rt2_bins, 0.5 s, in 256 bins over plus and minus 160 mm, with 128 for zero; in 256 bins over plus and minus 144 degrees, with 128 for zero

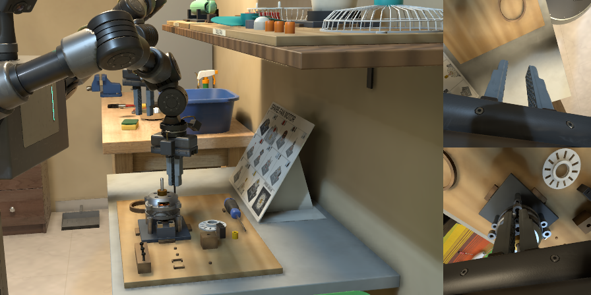R 488 -9 134, -1 1 -100, 96 -27 -1, 8. L 360 183 281, 0 0 -100, -95 31 0, 27. Base. Camera 822 -1457 558, -14 96 -22, 99 14 -1

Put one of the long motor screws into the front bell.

0 128 128 119 128 128 128 255 128 128 128 128 128 128 193 128 128 128
